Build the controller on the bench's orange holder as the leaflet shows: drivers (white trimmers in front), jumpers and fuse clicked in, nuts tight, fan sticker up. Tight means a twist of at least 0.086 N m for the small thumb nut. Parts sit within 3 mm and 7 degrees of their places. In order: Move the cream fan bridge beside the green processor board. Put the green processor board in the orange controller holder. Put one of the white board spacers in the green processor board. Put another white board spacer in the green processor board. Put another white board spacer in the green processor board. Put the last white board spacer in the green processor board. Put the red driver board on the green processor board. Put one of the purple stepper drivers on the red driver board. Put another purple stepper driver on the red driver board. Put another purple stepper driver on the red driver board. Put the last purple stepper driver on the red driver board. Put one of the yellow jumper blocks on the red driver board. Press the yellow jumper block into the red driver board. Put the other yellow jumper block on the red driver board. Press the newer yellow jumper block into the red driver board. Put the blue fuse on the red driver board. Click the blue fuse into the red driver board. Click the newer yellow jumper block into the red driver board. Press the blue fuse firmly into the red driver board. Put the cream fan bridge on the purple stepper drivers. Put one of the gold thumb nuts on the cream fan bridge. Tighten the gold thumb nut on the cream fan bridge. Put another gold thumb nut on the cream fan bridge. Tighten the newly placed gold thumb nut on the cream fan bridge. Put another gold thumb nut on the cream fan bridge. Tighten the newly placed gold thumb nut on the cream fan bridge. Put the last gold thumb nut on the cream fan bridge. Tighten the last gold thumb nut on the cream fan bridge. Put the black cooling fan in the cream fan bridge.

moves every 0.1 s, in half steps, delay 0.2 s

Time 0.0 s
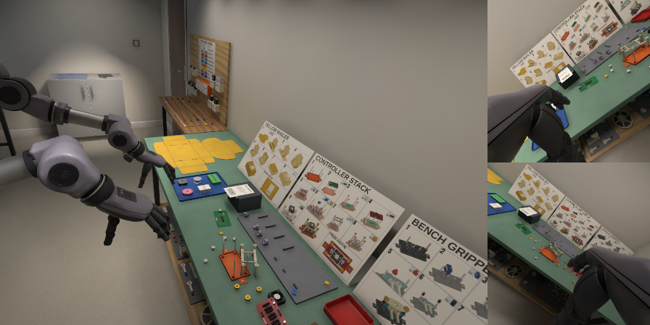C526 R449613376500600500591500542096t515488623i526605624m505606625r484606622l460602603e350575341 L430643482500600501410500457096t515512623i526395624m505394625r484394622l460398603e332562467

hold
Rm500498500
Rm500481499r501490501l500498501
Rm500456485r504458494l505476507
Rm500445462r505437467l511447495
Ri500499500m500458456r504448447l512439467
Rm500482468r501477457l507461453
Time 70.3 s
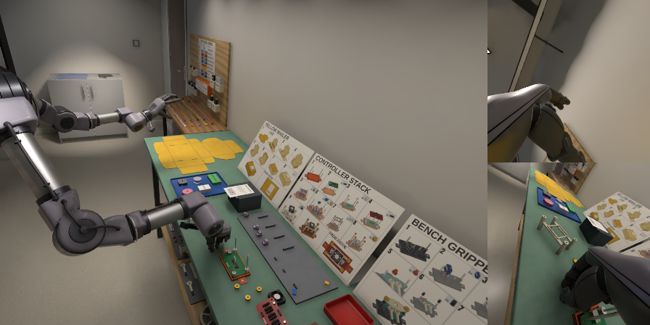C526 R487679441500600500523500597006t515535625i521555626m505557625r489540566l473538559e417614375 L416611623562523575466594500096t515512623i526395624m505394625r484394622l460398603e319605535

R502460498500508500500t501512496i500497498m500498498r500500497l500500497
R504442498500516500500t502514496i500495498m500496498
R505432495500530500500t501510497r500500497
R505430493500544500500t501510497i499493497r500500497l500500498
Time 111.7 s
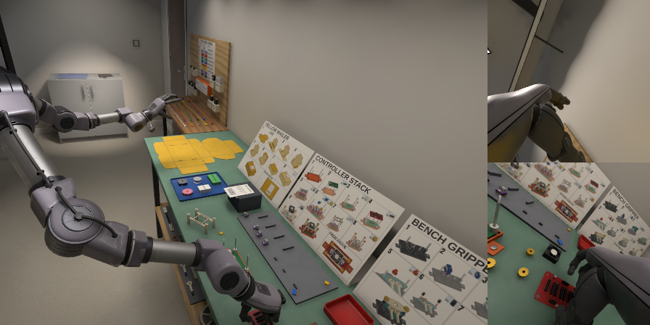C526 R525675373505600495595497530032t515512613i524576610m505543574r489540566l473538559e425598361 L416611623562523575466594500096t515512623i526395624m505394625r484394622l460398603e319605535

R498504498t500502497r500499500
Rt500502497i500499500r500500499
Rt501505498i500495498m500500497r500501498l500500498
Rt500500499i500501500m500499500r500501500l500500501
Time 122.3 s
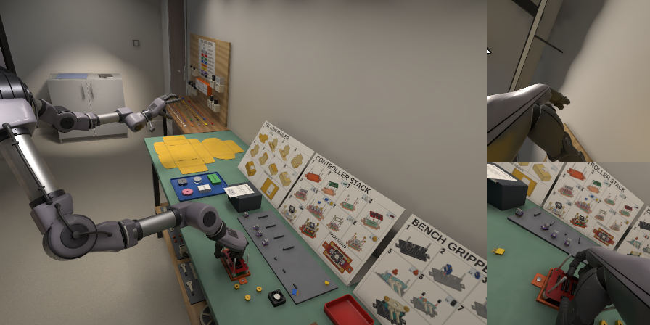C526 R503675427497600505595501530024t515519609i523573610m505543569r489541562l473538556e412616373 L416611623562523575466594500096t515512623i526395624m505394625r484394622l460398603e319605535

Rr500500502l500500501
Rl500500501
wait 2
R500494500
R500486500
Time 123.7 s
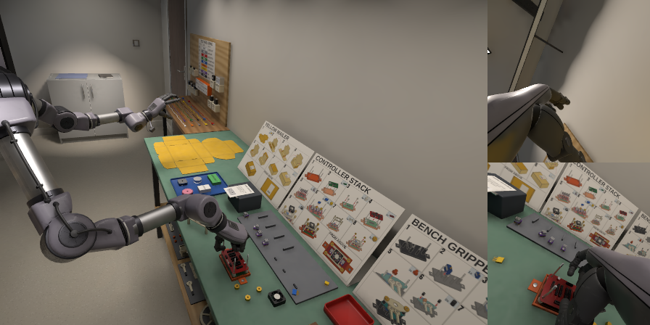C526 R503668427497600505595501530025t515519609i523573610m505544574r489540566l473538559e414613369 L416611623562523575466594500096t515512623i526395624m505394625r484394622l460398603e319605535

Rt500496507i501508510
Rt499485514i501519515
Rt500474513i502525512
Rt500476507i502519505
hold
Ri500505499
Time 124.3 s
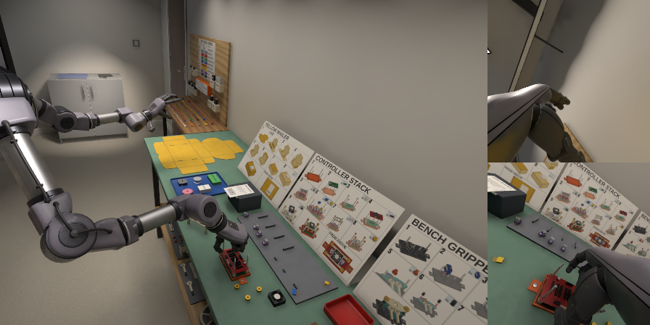C526 R503668427497600505595501530049t515504622i525593625m505544574r489540566l473538559e414613369 L416611623562523575466594500096t515512623i526395624m505394625r484394622l460398603e319605535

Rt500497499
hold
hold
R500484500t500508501i500497501 L492498501502500500500
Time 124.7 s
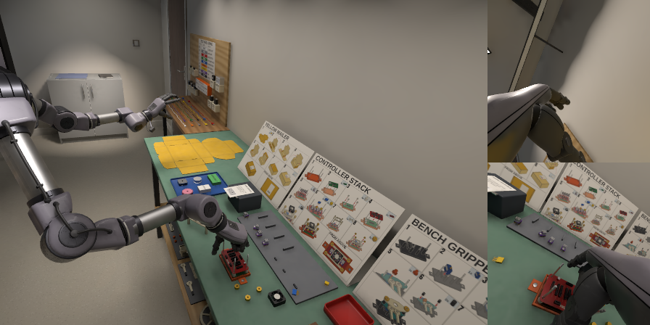C526 R503668427497600505595501530070t515489623i526605625m505544574r489540566l473538559e414613369 L416611623562523575466594500096t515512623i526395624m505394625r484394622l460398603e319605535

R500466500t500512501i499493501 L482496504504498500500
R500448500t500514501i499490501 L468492506508498501500
R500434500t500512500i499490500 L453486508514498500500
R500434500t500511501i499490500 L434480506520498502500
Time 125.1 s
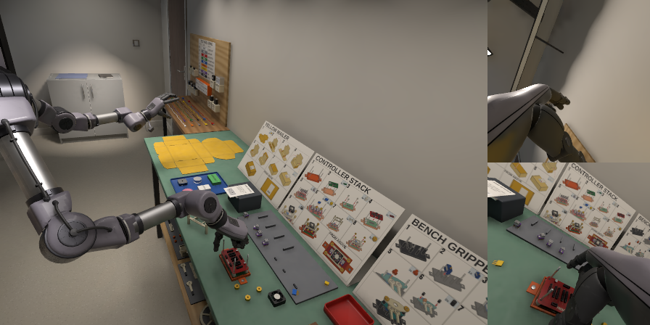C526 R503663427497600505595501530059t515498624i525599626m505544574r489540566l473538559e415611368 L414610624561521576466594502096t515512623i526395624m505394625r484394622l460398603e318606535

R500444500i499490500 L422472502525498503500
R498460500t500506500i499490500 L412464489529500505500
R500476500i499490500 L408458473533502506500
R500490500i500496500 L412454452537506506500
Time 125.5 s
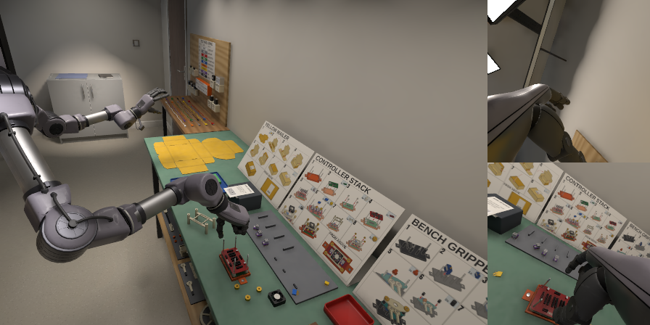C526 R503650427498600505595501530040t515510625i524586626m505544574r489540566l473538559e420602361 L399605625560510579464592516096t515512623i526395624m505394625r484394622l460398603e307612534

R500496500t500502500i500497500 L422450435537510508500
Rt500503500i500497499 L433450416537514510500
Rt500499500i500499500 L445454400537518510500
Rt500499500i500499500 L455458381535522510500
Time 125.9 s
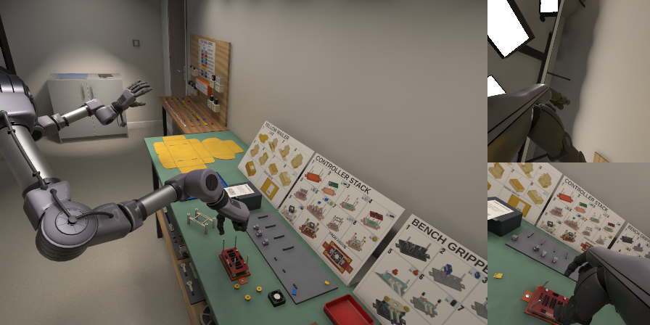C526 R503648427497600505595501530034t515513624i523580626m505544574r489540566l473538559e422599359 L381594613564493576460582541096t515512623i526395624m505394625r484394622l460398603e285617531

Rt500501500i500501500 L464462367534526512500
Rt500501500 L470466353532530512500
L472472338532534512500
L473480326528536511500
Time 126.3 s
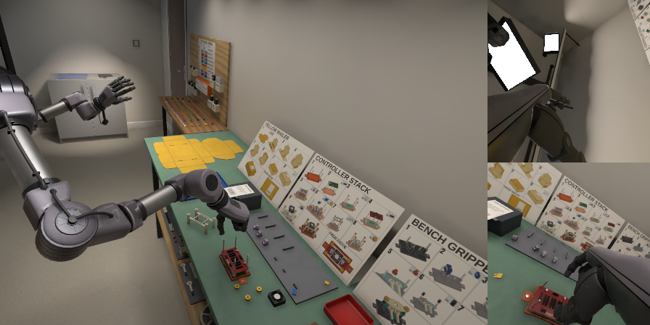C526 R503648427497600505595501530033t515513624i523578625m505544574r489540566l473538559e422599359 L372585586577481561462564567096t515512623i526395624m505394625r484394622l460398603e263616527

L472484322524538511500
L472488336519538510500
L470490357517534508500
L473494382511528507500
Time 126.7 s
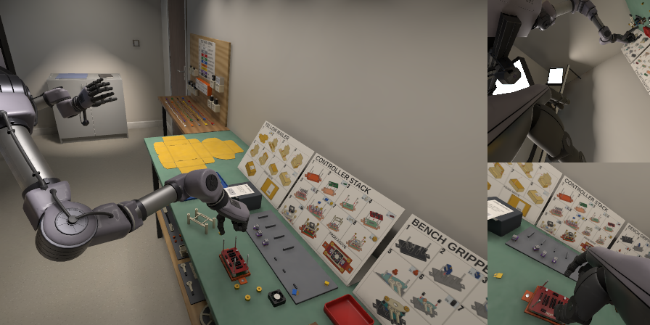C526 R503648426497600505595501530032t515514624i523579625m505544574r489540566l473538559e422599359 L367580548591479536477547585096t515512623i526395624m505394625r484394622l460398603e244609524

L476496404509524505500
L485496439504518503500
L489496463502512502500
L494498483
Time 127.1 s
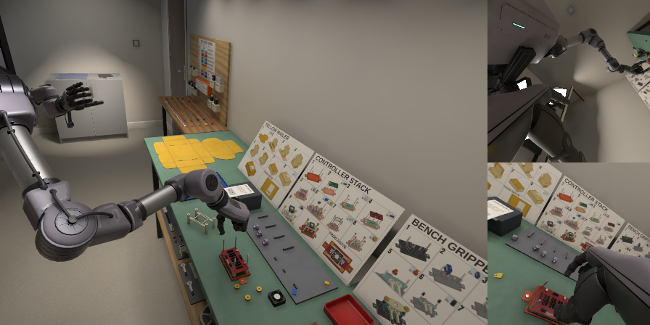C526 R503648427497600505595501530032t515514624i523579625m505544574r489540566l473538559e422599359 L361579523597481516492539592096t515512623i526395624m505394625r484394622l460398603e234602523

hold
hold
hold
hold
hold
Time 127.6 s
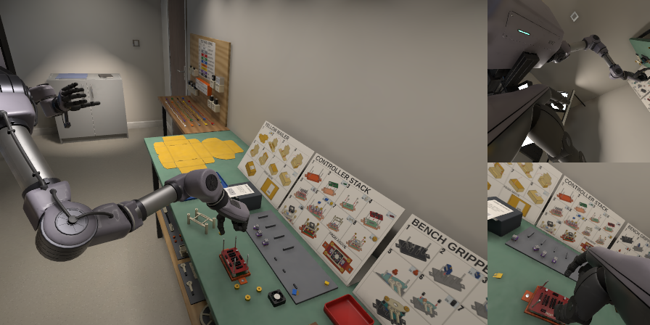C526 R503648427497600505595501530032t515514624i523579625m505544574r489540566l473538559e422599359 L360579519598482513495539592096t515512623i526395624m505394625r484394622l460398603e233600523

B503502499
B510506496
B517510494
B524514491
B531518489
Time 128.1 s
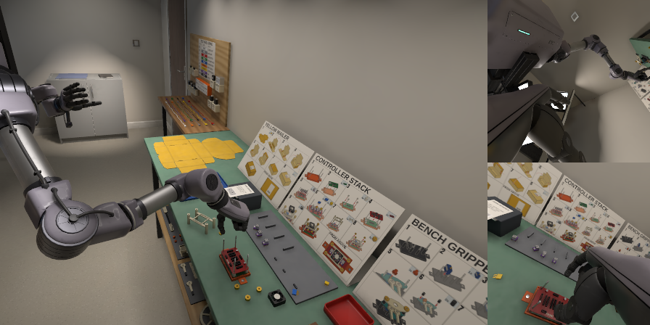C526 R504648428497600505596501529032t515514624i523579625m505544574r489540566l473538559e422599361 L362579522598482512496539592096t515512623i526395624m505394625r484394622l460398603e234600525

B537521487
B543524485
B547526483
B552529481
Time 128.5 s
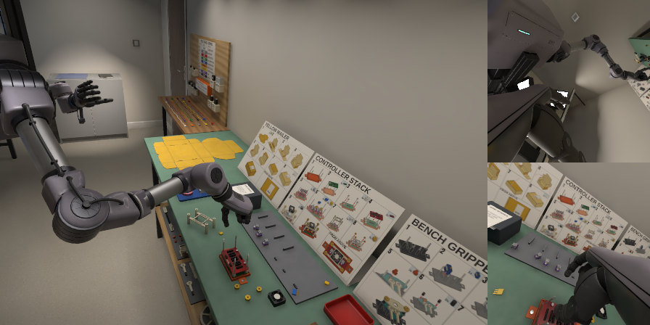C526 R507648438498600505597501526032t515514624i523579625m505544574r489540566l473538559e423599372 L368579537598482509499539592096t515512623i526395624m505394625r484394622l460398603e240601542

B556532479
B559533479
B561534478
B562535478
